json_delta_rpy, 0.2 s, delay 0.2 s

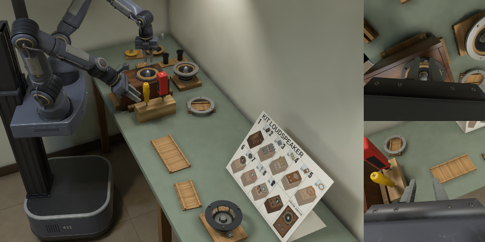R 442 -230 1020, 68 2 -73, 3 -100 0, 36. L 496 159 971, 3 0 -100, 99 -16 3, 20. Base. Camera 502 -1731 2109, 7 77 -63, 100 -9 0

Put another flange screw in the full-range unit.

{"right": {"position": {"x": -0.2, "y": 0.4, "z": 0.2}}, "left": {"position": {"x": -13.6, "y": 46.0, "z": -7.2}, "rotation": {"roll": 0.0, "pitch": 0.4, "yaw": 2.1}, "grip": 0.21}}
